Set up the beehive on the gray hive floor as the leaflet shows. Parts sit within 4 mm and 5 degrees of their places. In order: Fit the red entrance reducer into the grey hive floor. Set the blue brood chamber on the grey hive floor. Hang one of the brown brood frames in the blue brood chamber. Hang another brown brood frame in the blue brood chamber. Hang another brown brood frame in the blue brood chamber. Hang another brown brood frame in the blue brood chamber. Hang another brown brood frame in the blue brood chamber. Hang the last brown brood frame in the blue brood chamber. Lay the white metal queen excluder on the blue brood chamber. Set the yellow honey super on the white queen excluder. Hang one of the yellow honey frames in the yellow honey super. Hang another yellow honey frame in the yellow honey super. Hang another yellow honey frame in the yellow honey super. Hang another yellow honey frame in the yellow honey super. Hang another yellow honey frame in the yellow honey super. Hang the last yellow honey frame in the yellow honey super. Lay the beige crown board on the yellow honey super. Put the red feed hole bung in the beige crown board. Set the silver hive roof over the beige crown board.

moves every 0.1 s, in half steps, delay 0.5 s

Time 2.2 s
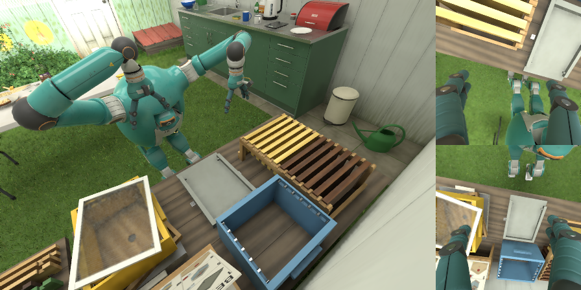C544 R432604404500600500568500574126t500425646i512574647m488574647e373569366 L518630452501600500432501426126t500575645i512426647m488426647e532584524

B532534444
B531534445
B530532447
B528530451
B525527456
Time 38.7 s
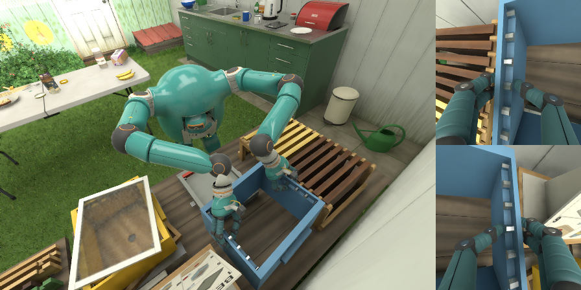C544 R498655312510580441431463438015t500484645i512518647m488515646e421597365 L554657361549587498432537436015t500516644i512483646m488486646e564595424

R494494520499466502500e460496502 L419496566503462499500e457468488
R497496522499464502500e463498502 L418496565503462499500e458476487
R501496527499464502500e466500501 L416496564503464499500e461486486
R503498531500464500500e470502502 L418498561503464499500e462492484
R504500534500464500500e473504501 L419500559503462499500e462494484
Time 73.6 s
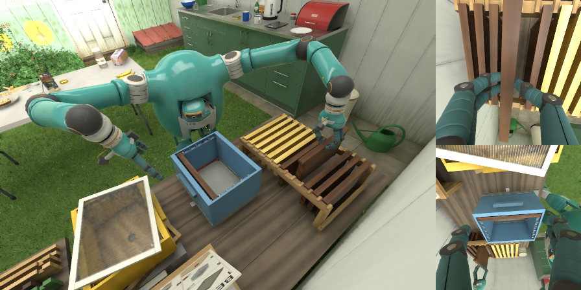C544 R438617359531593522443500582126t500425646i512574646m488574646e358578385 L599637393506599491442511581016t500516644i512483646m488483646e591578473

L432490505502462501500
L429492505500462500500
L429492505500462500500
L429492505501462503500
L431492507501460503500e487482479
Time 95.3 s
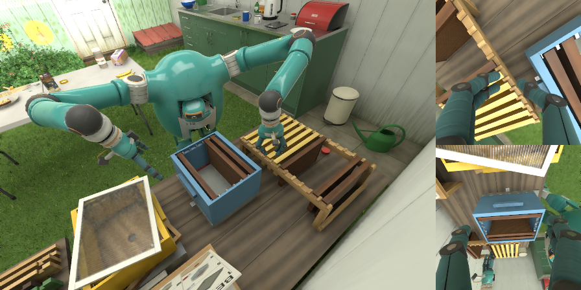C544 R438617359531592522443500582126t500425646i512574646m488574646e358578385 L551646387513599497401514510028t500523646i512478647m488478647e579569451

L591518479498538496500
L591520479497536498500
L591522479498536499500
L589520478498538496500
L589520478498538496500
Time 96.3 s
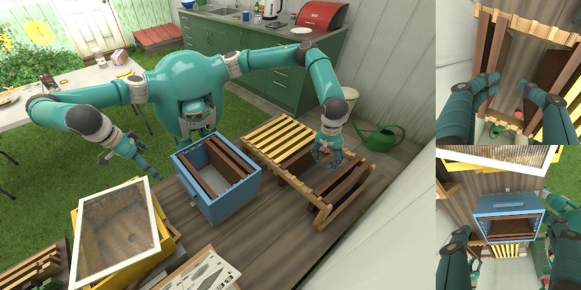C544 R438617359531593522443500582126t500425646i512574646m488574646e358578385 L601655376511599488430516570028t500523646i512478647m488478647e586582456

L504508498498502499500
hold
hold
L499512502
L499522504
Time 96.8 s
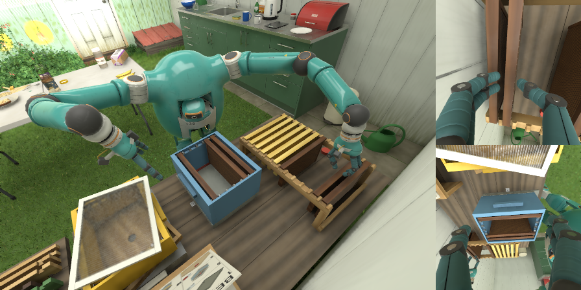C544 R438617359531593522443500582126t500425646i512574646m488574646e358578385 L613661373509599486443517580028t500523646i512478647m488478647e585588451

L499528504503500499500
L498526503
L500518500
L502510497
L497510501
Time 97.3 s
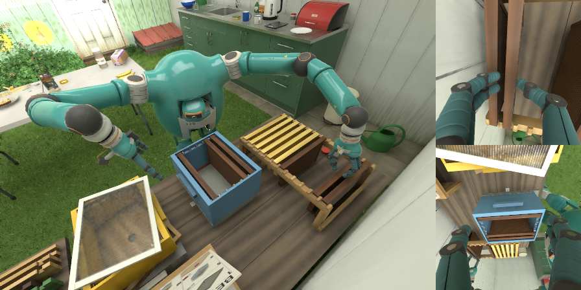C544 R438617359531593522443500582126t500425646i512574646m488574646e358578385 L613664374510598485444518581028t500523646i512478647m488478647e585589451

L493516507t500495500i500504500m500504500
L498512506i500505500m500505500
L502506501t500495500i500499500m500501500
Lt500499500i500501500m500501500
L501500498t500491496i500507497m500507497
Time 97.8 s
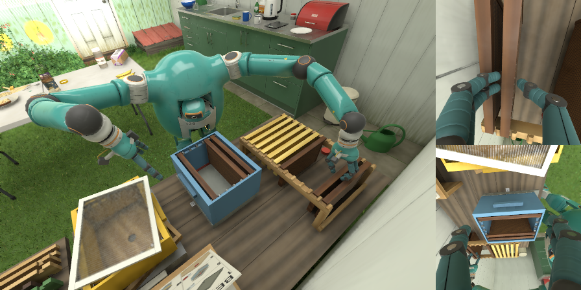C544 R438617359531593522443500582126t500425646i512574646m488574646e358578385 L612668374510599486444517581027t500523646i512479646m488479647e585591450

L501492498t500479490i500518493m500518493
L500482500t500469483i500525489m500525489
L500474500t500470483
L500474500t500470483i500524490m500524490
L500482500m500524489
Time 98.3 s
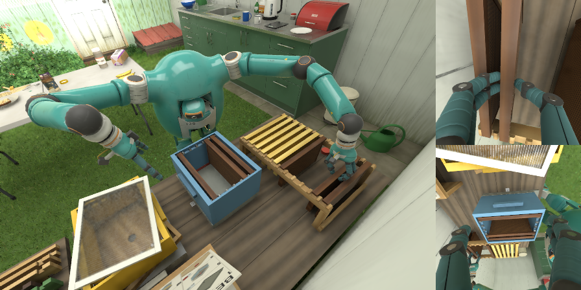C544 R438617359531593522443500582126t500425646i512574646m488574646e358578385 L612670375510599486444517581020t500518645i512481646m488481647e585592451

hold
L500498500
hold
L497494501
L492478509
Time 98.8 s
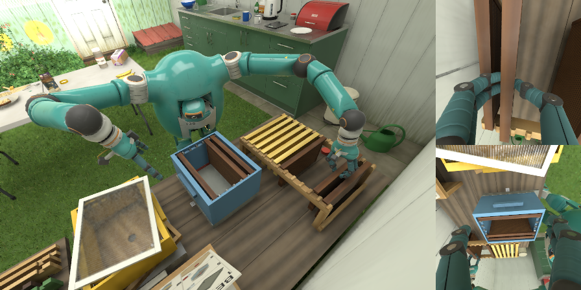C544 R438617359531593522443500582126t500425646i512574646m488574646e358578385 L612665374510599486444517581016t500516644i512483646m488483646e585590452

L487456520
L478432533
L471414540
L468406544
L467406545e504450555
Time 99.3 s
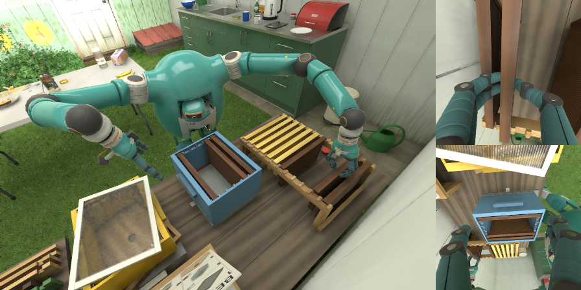C544 R438617358531593522443500582126t500425646i512574646m488574646e358578385 L612663375510599487444517581016t500516644i512483646m488483646e586588453

L468410544
L465416542502496501500
L456432530500488500500
L445454521502480501500
L433472510502472501500
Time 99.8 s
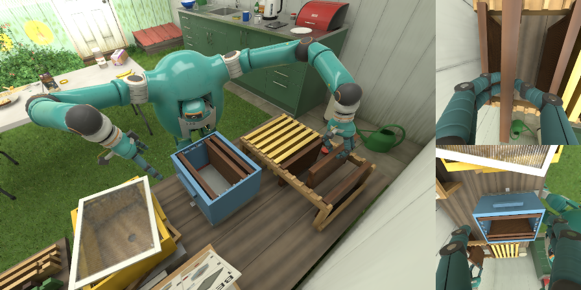C544 R438617359531592522443500582126t500425646i512574646m488574646e358579385 L604641385510598486444518581016t500516644i512483646m488483646e589576467

L426486503502466501500
L422494501502462501500
L422494501502462501500e485478476
L422492501502462501500
L425492500501462503500
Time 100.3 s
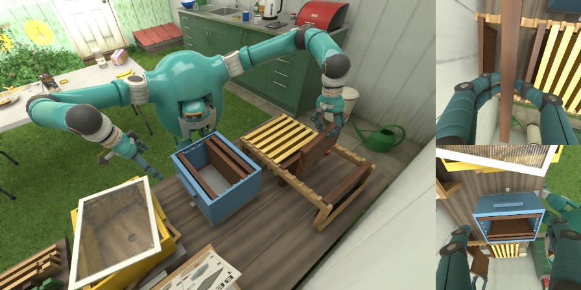C544 R438617359531593522443500582126t500425646i512574646m488574646e358579385 L591626393512598487433518572016t500516644i512483646m488483646e588569474

L435496500501468503500
L445494499500472500500
L454494500500478500500
L460496502502480501500
L454496500502476501500
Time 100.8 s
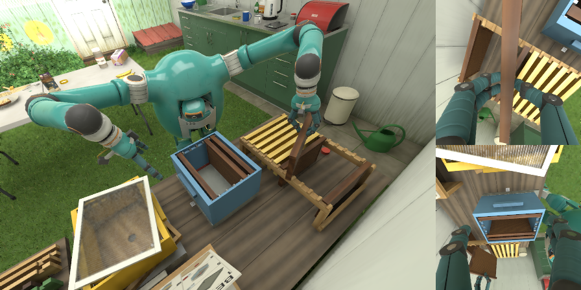C544 R438617359531593522443500582126t500425646i512574646m488574646e358578385 L570624393515599493412517544016t500516644i512483646m488483646e585565468

L440494500500470500500e476480472
L428492500500466500500e471476468
L424492502500464500500e467478463
L422492501499462502500e465480462
L425494500501462503500e462480463
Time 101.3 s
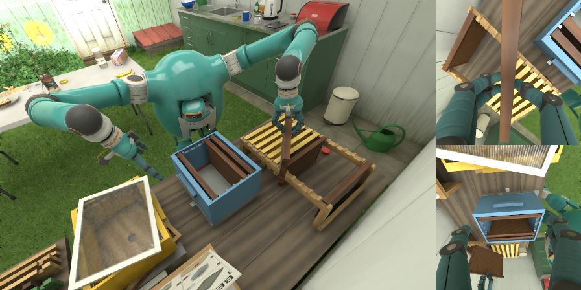C544 R438617359531593522443500582126t500425646i512574646m488574646e358578385 L557623393516599497404517523016t500516644i512483646m488483646e581562461

L425492500502462501500
L425492500500462500500
L423492499500462500500
L422492501500462500500
L422492501499462502500
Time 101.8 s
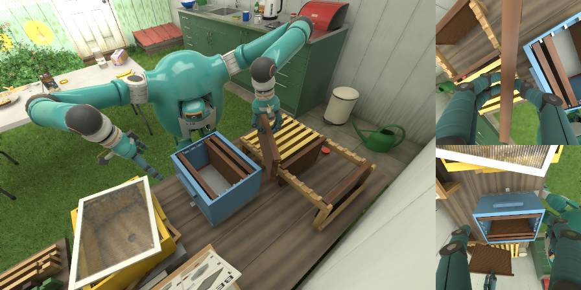C544 R438617359531593522443500582126t500425646i512574646m488574646e358578385 L537621393516599502402516490016t500516644i512483646m488483646e572556451

L418492500499464502500
L410492502502470501500e436480467
L401492501502476501500e428480467
L411494500e435486471
L431500502500496500500
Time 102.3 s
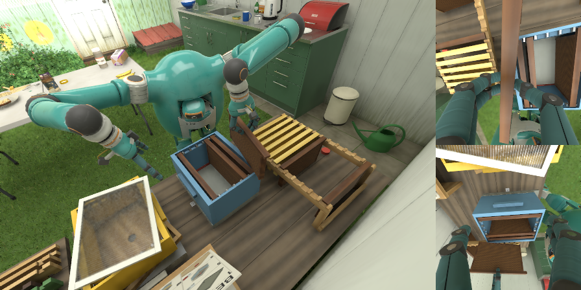C544 R438617359531593522443500582126t500425646i512574646m488574646e358578385 L516619393515599507411516457016t500516644i512483646m488483646e559552442

L458512501
L478522500
L493518500
L497508501
hold
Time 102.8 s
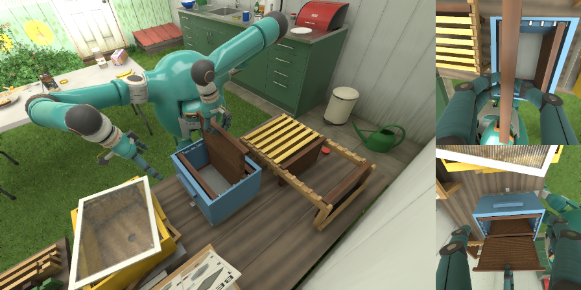C544 R438617359531593522443500582126t500425646i512574646m488574646e358578385 L493618393513599510420516442016t500516644i512483646m488483646e543548433

hold
hold
L502516501
L502538501
L500560500497500501500
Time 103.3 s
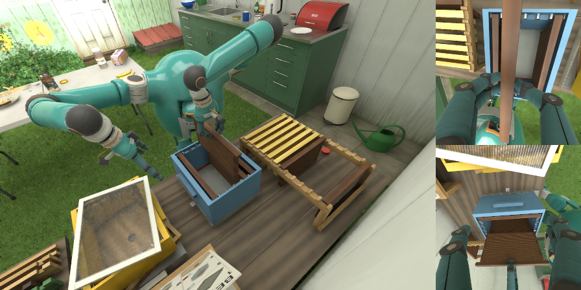C544 R438617359531593522443500582126t500425646i512574646m488574646e358578385 L490622393513599510420516442016t500516644i512483646m488483646e541549431

L499574502
L501584503
L501588503498500499500e496532478
L499586502e491532477
L499578502e488532478
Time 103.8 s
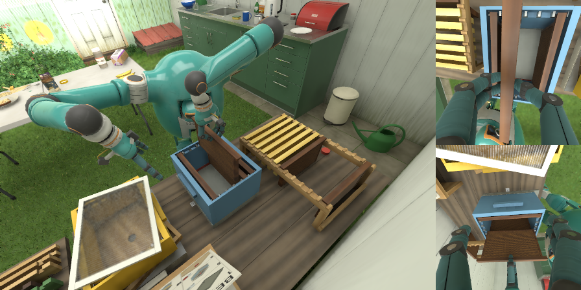C544 R438617359531593522443500582126t500425646i512574646m488574646e358578385 L490629393513599509420515442016t500516644i512483646m488483646e541552429

L500560500497500501500
L502542501
L500520500
hold
hold
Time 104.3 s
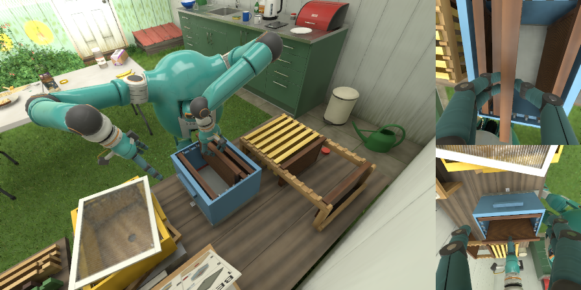C544 R438617359531593522443500582126t500425646i512574646m488574646e358578385 L490652394513599508420515442016t500516644i512483646m488483646e540561423

hold
L500508500
L499518502500502500500
L497524501
L497520501t500477489i500519492m500519493
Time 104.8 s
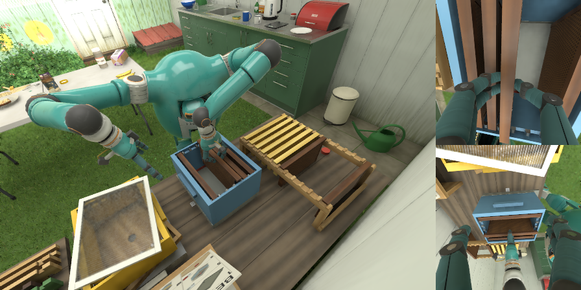C544 R438617359531593522443500582126t500425646i512574646m488574646e358578385 L490659394513599507420514442016t500516644i512483646m488483646e539564421

L500512500t500492497i500507498m500506498
L502504501t500501500i500499500m500499500
L502488501t500501500i500499500m500498500
L502470501m500499500
L502458501500500500500
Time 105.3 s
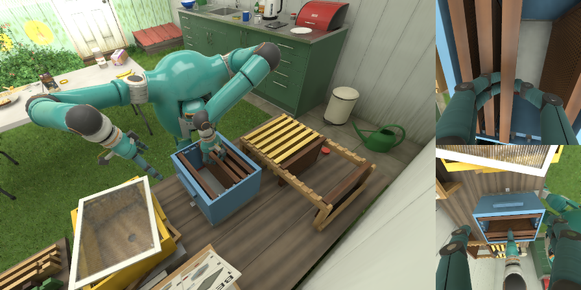C544 R438617359531593522443500582126t500425646i512574646m488574646e358578385 L489663393513599506419514442016t500516645i512483646m488484646e538567420

L500460500t500501500
L500476500i500499500m500499500
Lt500502501
L500498500m500499501
hold
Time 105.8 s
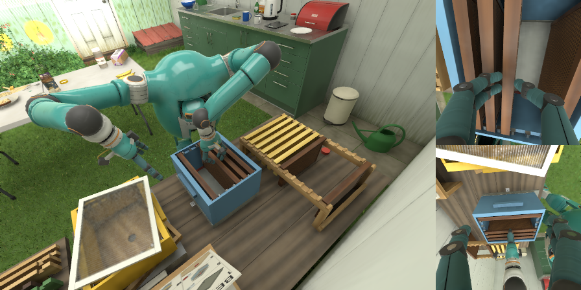C544 R438617359531593522443500582126t500425646i512574646m488574646e358578385 L490657394513599507420515442019t500518645i512482646m488482646e539564422

Lt500501500
hold
hold
L526498493500508500500t500503500i500497501m500498500
L554494488501518498500
L579490483501528498500t500502500m500498500
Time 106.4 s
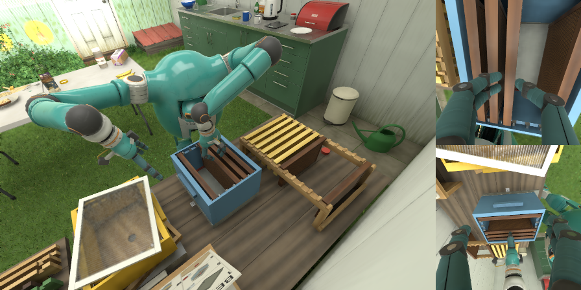C544 R438617359531593522443500582126t500425646i512574646m488574646e358578385 L490654394513599507420515442023t500520646i512481646m488480647e540562423

L594488478501534498500e558496532
L602488477501536498500i500499500
L602486477499536497500
L602488477499536497500
L602486477499536497500
L602488477502536497500
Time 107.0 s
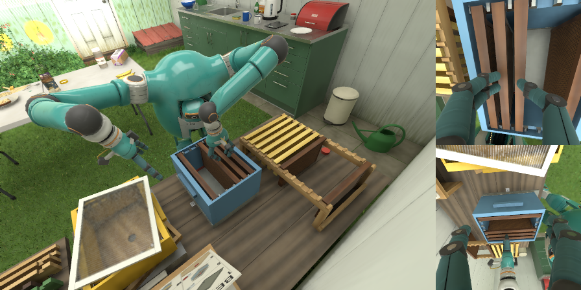C544 R438617359531592522443500582126t500425646i512574646m488574646e358578385 L503653391515599505412516456028t500523646i512479647m488479647e550562427

L602488477502538497500e542506538
L602492477499538497500e539506538
L602494477499538497500
L602500477499536497500
L602504477499536497500
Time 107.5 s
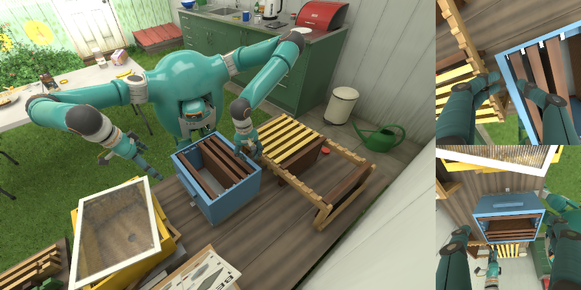C544 R438617359531592522443500582126t500425646i512574646m488574646e358578385 L530649385517598500402517487028t500523646i512478647m488478647e566565438

L600508476498538496500
L600512476498538496500
L602516477498536496500e519522515
L602518477499536497500e514522512
L602518477499538497500
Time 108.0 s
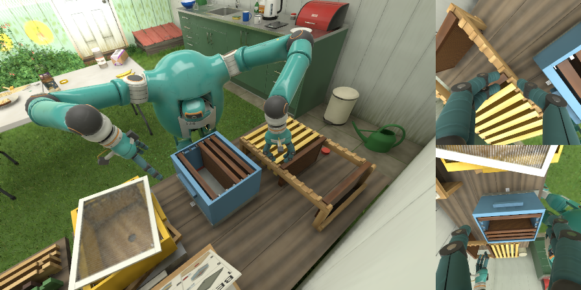C544 R438617359531592522443500582126t500425646i512574646m488574646e358578385 L558648379519598495404519521028t500523646i512478647m488478647e576569448

L602518477498538496500
L602518477497536498500
L599518477498536496500
L594518478498534496500
L581518480498530496500
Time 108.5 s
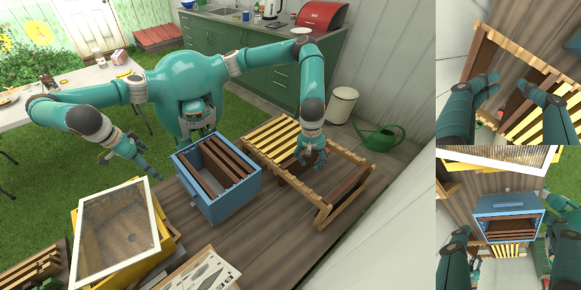C544 R438617359531593522443500582126t500425646i512574646m488574646e358578385 L586652373518598489417521552028t500523646i512478647m488478647e581576451

L557524487499520497500
L531528494499512497500
L512520496
L504508498498502499500
hold
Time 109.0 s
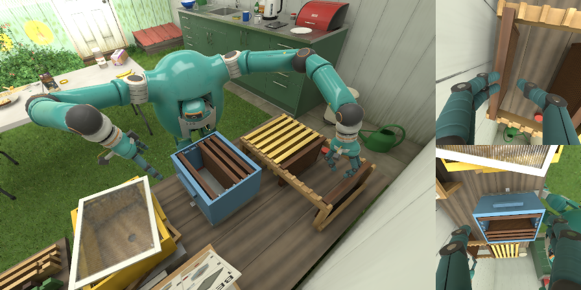C544 R438617359531593522443500582126t500425646i512574646m488574646e358578385 L612657367515597482438523575028t500523646i512478647m488478647e582587447

hold
hold
L500514500
L500528500
L500536500
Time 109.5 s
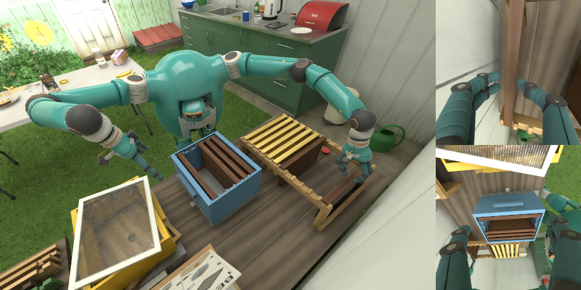C544 R438617359531593522443500582126t500425646i512574646m488574646e358578385 L618661366514597480444524580028t500523646i512478647m488478647e581592444

L500532500500498500500
L500526500
L500514500t500496500i500505500m500505500
Lt500495500i500506500m500506500
L501500498t500495500i500506500m500506500
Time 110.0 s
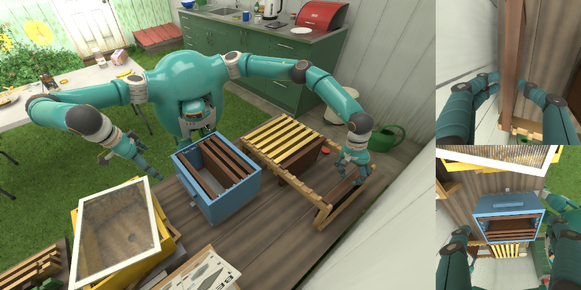C544 R438617359531593522443500582126t500425646i512574646m488574646e358578385 L618666366514597480444524580028t500523646i512478647m488478647e581594444

L501500498t500495500i500505500m500500499
Lt500488495i500509496m500509496
L500492500t500477489i500518492m500519492
L500482500t500471484i500523489m500524490
L500474500t500471484m500524490
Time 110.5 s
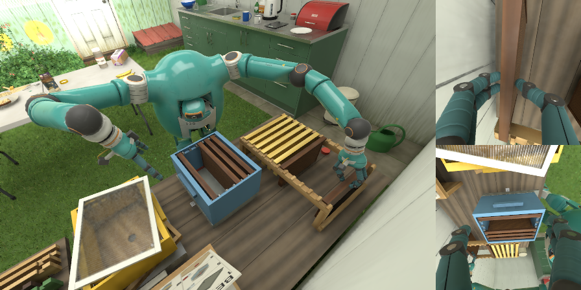C544 R438617359531593522443500582126t500425646i512574646m488574646e358578385 L619670366514597481444524579021t500520646i512482647m488482647e580596443

L500474500t500471483i500523489m500524489
L500482500t500471483i500524489
L500492500
hold
hold
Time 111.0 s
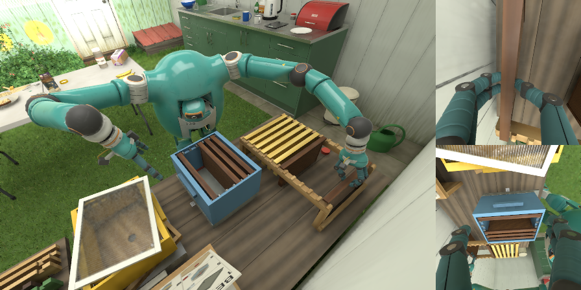C544 R438617359531593522443500582126t500425646i512574646m488574646e358578385 L619667366514597481444524579016t500517645i512484646m488484646e581595444

L491478511
L483454522e518454534
L478426533e522438551
L471414543e522436558
L469404547e518438563
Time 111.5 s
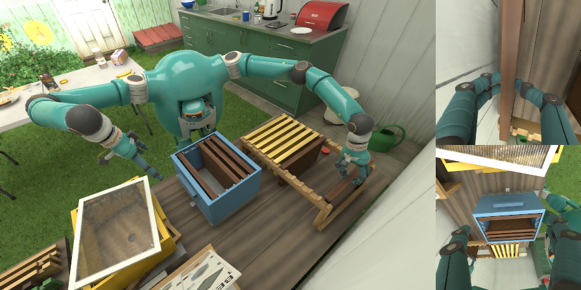C544 R438617359531593522443500582126t500425646i512574646m488574646e358578385 L619665366514597481444524579016t500517645i512484646m488484646e581594444

L466404547e514446562
L466408544e508454553
L464416539502498501500e503460550
L454438532502490501500e500470536
L441452520500480500500e496472521
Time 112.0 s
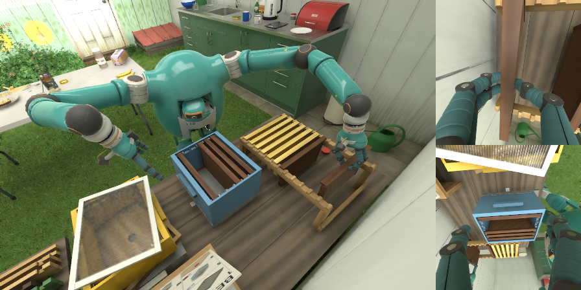C544 R438617359531592522443500582126t500425646i512574646m488574646e358578385 L612646375515597480444525579016t500517644i512484646m488484646e586579458

L425474512502470501500
L415484505501464503500
L411488503502462501500
L411490503502462501500
L413490504502462501500
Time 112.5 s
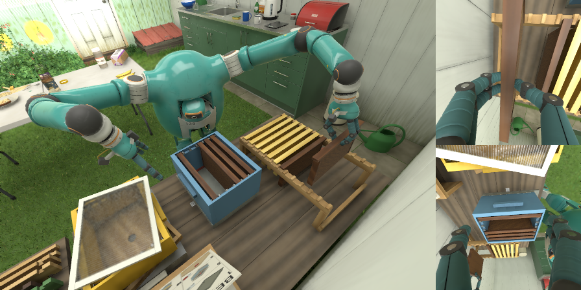C544 R438617359531593522443500582126t500425646i512574646m488574646e358578385 L600627384516597481438525574016t500517644i512484646m488484646e587569469

L413488504499462502500e475474469
L411490503499460502500e470472466
L411490503500460500500e466474461
L413492504502462501500e465478459
L416488504502464501500e462476460
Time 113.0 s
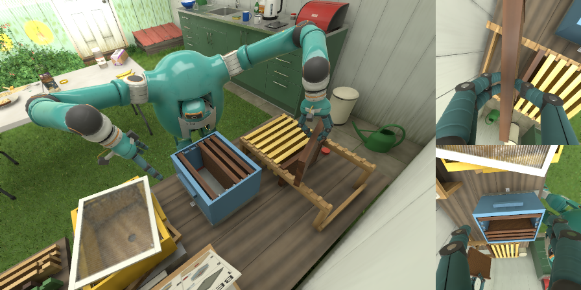C544 R438617359531593522443500582126t500425646i512574646m488574646e358578385 L577623385521597488416524549016t500517644i512484646m488484646e583564464

L430490504502468501500
L443492503500472500500
L453494502500478500500
L456494502499480502500
L443494503499474502500
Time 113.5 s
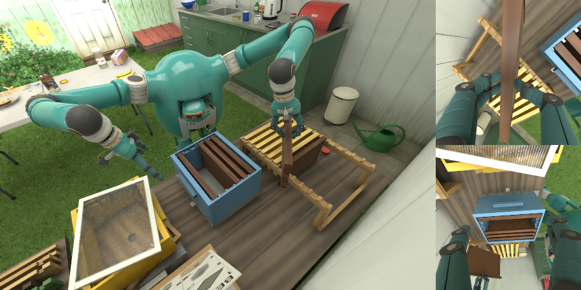C544 R438617359531593522443500582126t500425646i512574646m488574646e358578385 L554621386524597496405525517016t500517644i512484646m488484646e574557454

L426494503502468501500
L415494501502464501500e445480461
L413494500500462500500
L412494502500462500500
L411496503500462500500
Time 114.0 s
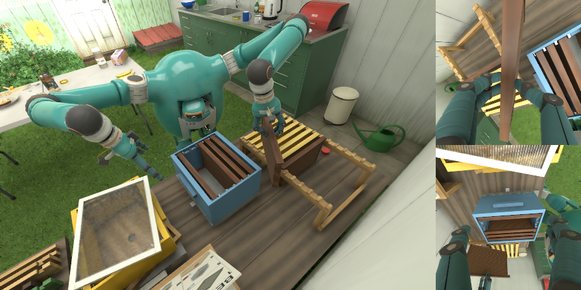C544 R438617359531593522443500582126t500425646i512574646m488574646e358578385 L539619387524597501403524494016t500517644i512484646m488484646e566554447

L410496502500462500500
L405496502500464500500e432492469
L400494503500472500500e425490472
L397494503500482500500e423492475
L407496503499490502500e432496479
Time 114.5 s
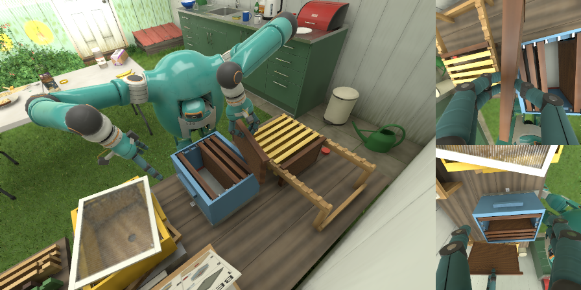C544 R438617359531593522443500582126t500425646i512574646m488574646e358578385 L516618387523597509411524461016t500517644i512484646m488484646e551549437

L426504503e446502483
L456514502
L478524500
L493518500
L497508501
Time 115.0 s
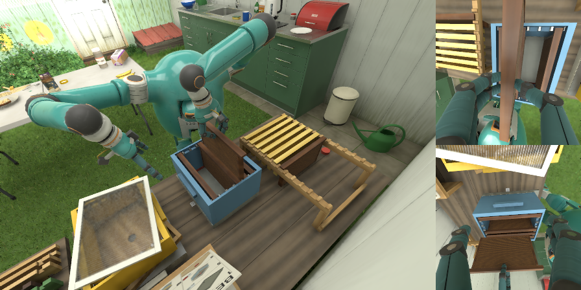C544 R438617359531593522443500582126t500425646i512574646m488574646e358578385 L489617387520597514422525443016t500517644i512484646m488484646e531548429

hold
hold
L501516503
L499538504503502499500
L499560502
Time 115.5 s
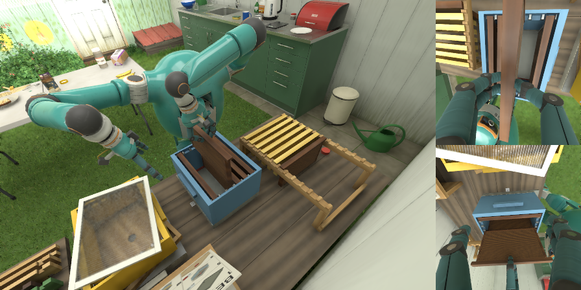C544 R438617359531593522443500582126t500425646i512574646m488574646e358578385 L483621388520597514422524442016t500517644i512484646m488484646e527549427

L498574499500500500500
L500584500
L502586501e494534479
L500584500
L500576500
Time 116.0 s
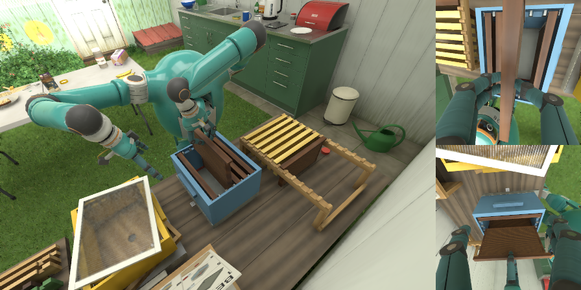C544 R438617359531593522443500582126t500425646i512574646m488574646e358578385 L482629388520597515421525443016t500517644i512484646m488484646e527553424

L500558500
L500540500
L500522500
L500508500
hold
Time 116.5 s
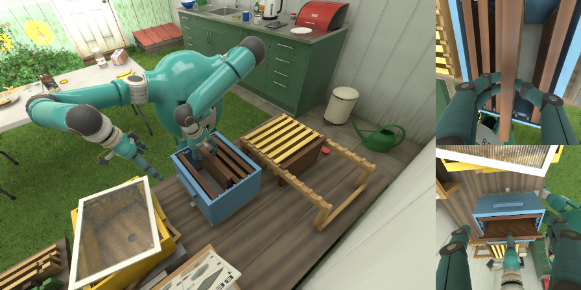C544 R438617359531593522443500582126t500425646i512574646m488574646e358579385 L482651388520597515422525443016t500517644i512484646m488484646e526563419

hold
L500508500
L500516500
L500520500
L500520500
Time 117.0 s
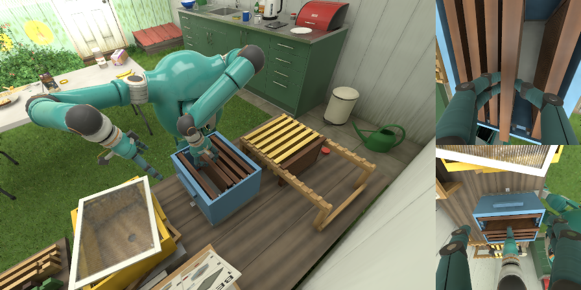C544 R438617359531593522443500582126t500425646i512574646m488574646e358579385 L482657388520597514422525443016t500517644i512484646m488484646e525566417

L502520501
L502518501499500502500t500477489i500519492m500519493
L500512500t500492497i500507498m500507498
L502504501t500501500i500499500m500499500
L503486502t500501500i500498500m500498500
L503466502
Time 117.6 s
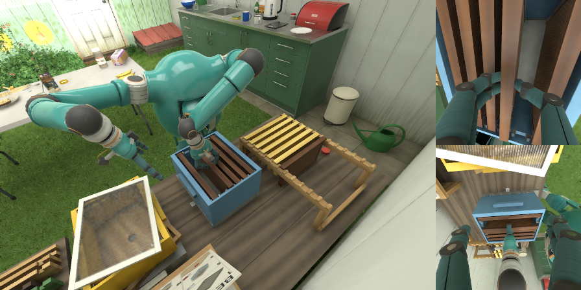C544 R438617359531593522443500582126t500425646i512574646m488574646e358579385 L483662388520597514422525443016t500517644i512484646m488484646e525569416

L502456501
L499460502
L498474499i500499500m500499500
Lt500501500
L500498500i500499500
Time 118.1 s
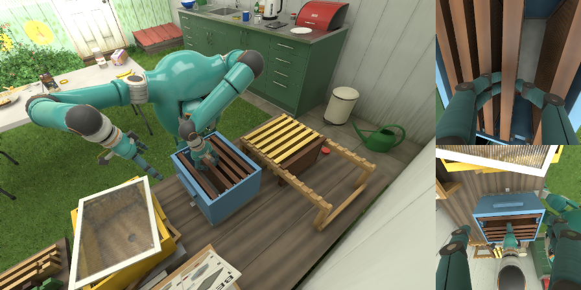C544 R438617358531592522443500582126t500425646i512574646m488574646e358579385 L483661388519597514421524443021t500520645i512482646m488482646e526568417

Le496494502
Li500499500
hold
hold
hold
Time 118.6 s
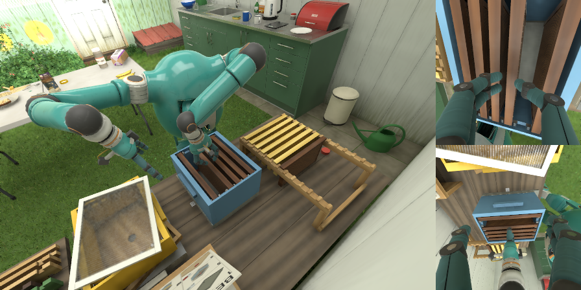C544 R438617359531593522443500582126t500425646i512574646m488574646e358579385 L483654388519597514421524443021t500519645i512482646m488481646e526565418

hold
hold
hold
hold
hold
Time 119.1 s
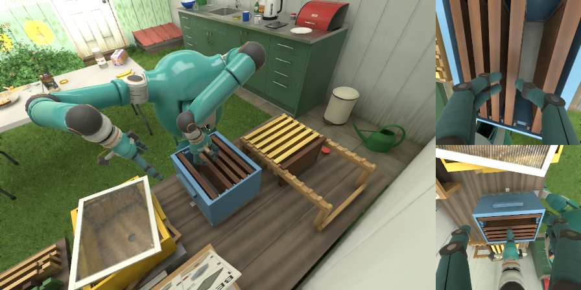C544 R438617359531593522443500582126t500425646i512574646m488574646e358578385 L483654388519597514421524443022t500520645i512481646m488481646e526564418

hold
hold
hold
hold
L521496504500508500500t500502500i500499500m500499500
